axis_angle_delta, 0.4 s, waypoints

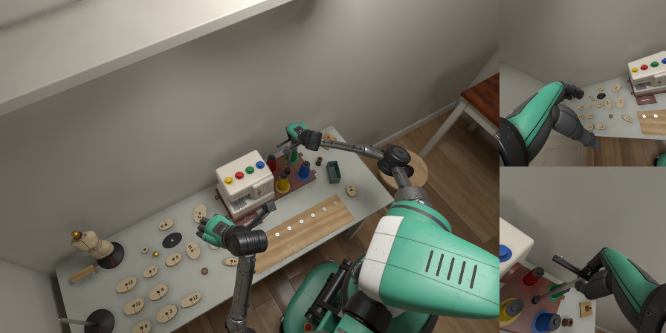R 587 -346 308, 10 -14 -99, 89 -43 15, 0, tips 15 35 124, 16 53 126, 6 43 77, -10 42 56, -22 42 51. L 463 205 617, 0 0 -100, -100 0 0, 96, tips 15 12 123, 21 -106 124, 4 -106 125, -13 -107 122, -28 -104 102. Base. Camera 218 357 1507, 32 -36 -88, -79 -61 -4

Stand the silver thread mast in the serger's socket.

right position: 0.0 0.4 -0.9; rotation: -0.35 0.05 0.93 0.9; thumb: 0.1 1.1 -0.4; index: 0.2 -1.1 -0.5; middle: 0.0 0.0 0.1; ring: 0.0 -0.1 0.0; little: 0.1 0.0 0.1
left position: 0.0 0.0 0.0
base: 0.0 0.0 0.0
